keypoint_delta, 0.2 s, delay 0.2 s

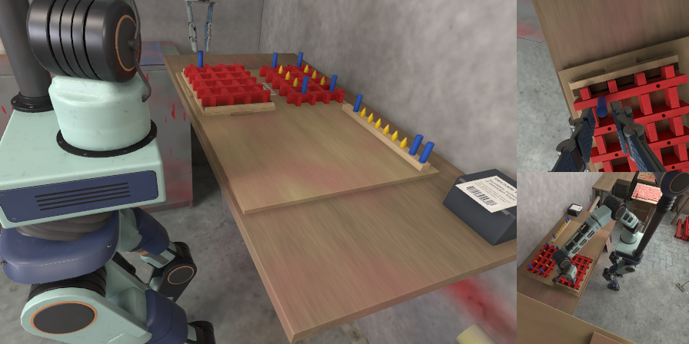R -152 289 1037, 1 100 0, 93 -1 37, 26. Base. Camera 1273, 6 59 80, 100 -10 0

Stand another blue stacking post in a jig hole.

R562463477500501500500501500
